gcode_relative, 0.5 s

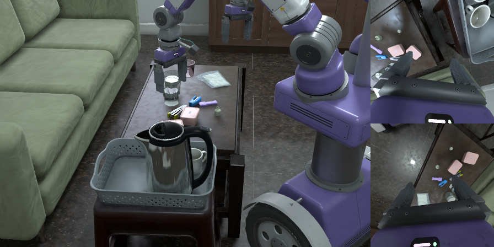R 486 26 333, -6 11 -99, 11 99 10, 94. L 405 393 294, 0 0 -100, -17 99 0, 94. Camera -636 1128 922, 68 -51 -53, -61 -79 -2

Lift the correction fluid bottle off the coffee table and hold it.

T1 G91 G1 X-16.6 Y-10.1 Z-54.3 A20.0 B17.3 C-20.1 S89.0
T2 G91 G1 X40.5 Y-108.7 Z-43.8 A0.1 B0.1 C35.2 S83.0
